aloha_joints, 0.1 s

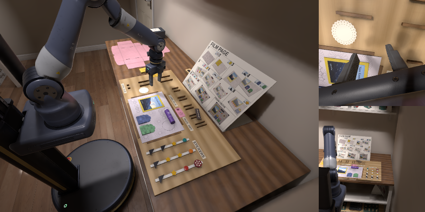R joints -14 47 80 0 55 79, 535 117 76, -3 -1 -100, 91 42 -3, 55. Torso joints 502. Base. Camera 307 -550 594, 25 65 -72, 94 -35 1
[-0.239, 0.824, 1.396, 0.004, 0.956, 1.374, 0.50, 0.502, 0.000, 0.000, 0.000]

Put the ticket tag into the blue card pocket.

[-0.320, 0.895, 1.249, 0.010, 1.022, 1.067, 0.50, 0.502, 0.000, 0.000, 0.000]
